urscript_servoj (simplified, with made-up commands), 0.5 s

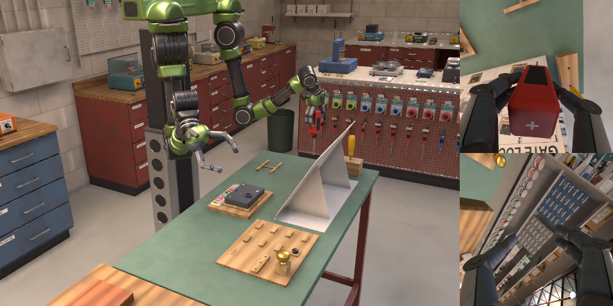R joints 45 -1 143 0 -100 -69, 453 -472 1263, 91 -5 -42, 35 66 66, 60, tips 0 -39 145, 12 38 146, -12 38 146. L joints 14 5 125 -28 -103 -138, 456 358 1129, 2 -7 -100, 36 93 -6, 36, tips 0 25 144, 12 -28 146, -12 -27 146. Torso joints 796. Base. Camera 1054 -1485 1760, -46 80 -38, 87 49 -3
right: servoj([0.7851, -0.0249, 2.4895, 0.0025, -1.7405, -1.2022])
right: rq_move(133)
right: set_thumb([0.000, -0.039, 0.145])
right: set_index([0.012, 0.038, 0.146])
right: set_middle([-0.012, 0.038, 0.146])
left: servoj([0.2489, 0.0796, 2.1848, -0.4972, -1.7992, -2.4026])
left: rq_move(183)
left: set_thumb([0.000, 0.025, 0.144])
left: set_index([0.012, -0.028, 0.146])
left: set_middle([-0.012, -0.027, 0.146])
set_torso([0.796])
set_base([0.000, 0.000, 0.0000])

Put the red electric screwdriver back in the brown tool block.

right: servoj([0.7876, -0.0261, 2.4906, 0.0041, -1.7402, -1.2033])
right: set_thumb([0.000, -0.040, 0.145])
right: set_middle([-0.012, 0.039, 0.147])
left: servoj([0.3744, 0.3171, 1.7845, -0.6061, -1.7430, -2.2083])
left: rq_move(213)
left: set_thumb([0.000, -0.001, 0.134])
left: set_index([0.012, -0.004, 0.139])
left: set_middle([-0.012, -0.004, 0.138])
set_base([0.000, 0.000, 0.0002])
